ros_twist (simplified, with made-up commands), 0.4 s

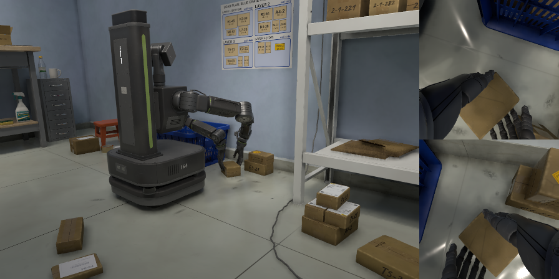R 497 -115 95, -63 51 -59, 60 -16 -78, 24, tips 56 76 72, 27 110 92, 5 114 99, -17 107 95, -38 90 83. L 488 -107 93, 76 -29 -58, 44 -44 79, 20, tips 53 -77 71, 27 -105 94, 5 -113 100, -17 -108 95, -38 -90 82. Base. Camera -994 -1342 673, 71 67 -22, 68 -73 -3

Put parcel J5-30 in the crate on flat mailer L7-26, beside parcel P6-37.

right_twist: {linear: {x: -0.001, y: 0.002, z: 0.013}, angular: {x: 0.00, y: 0.00, z: 0.00}}
right_gripper: {position: 0.019}
right_thumb: {thumb_x: 0.006, thumb_y: -0.002, thumb_z: 0.002}
right_index: {index_x: 0.000, index_y: -0.009, index_z: 0.005}
right_middle: {middle_x: -0.002, middle_y: 0.007, middle_z: -0.005}
right_ring: {ring_x: -0.002, ring_y: 0.017, ring_z: -0.011}
right_little: {little_x: -0.003, little_y: 0.011, little_z: -0.007}
left_twist: {linear: {x: 0.002, y: 0.000, z: 0.015}, angular: {x: 0.00, y: 0.00, z: 0.01}}
left_gripper: {position: 0.001}
left_thumb: {thumb_x: -0.003, thumb_y: -0.002, thumb_z: -0.002}
left_index: {index_x: 0.000, index_y: 0.003, index_z: 0.001}
left_middle: {middle_x: 0.000, middle_y: 0.007, middle_z: 0.003}
left_ring: {ring_x: 0.000, ring_y: 0.000, ring_z: 0.000}
left_little: {little_x: 0.002, little_y: 0.002, little_z: 0.001}
cmd_vel: {linear: {x: 0.000, y: 0.000}, angular: {z: 0.000}}
